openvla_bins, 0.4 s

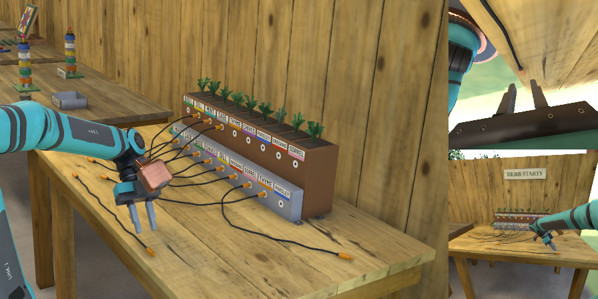R -199 197 1445, 28 91 -29, 88 -12 47, 30. Base. Camera 1547, 5 -94 -32

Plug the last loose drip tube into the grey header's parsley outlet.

132 154 127 128 118 125 69 128 128 128
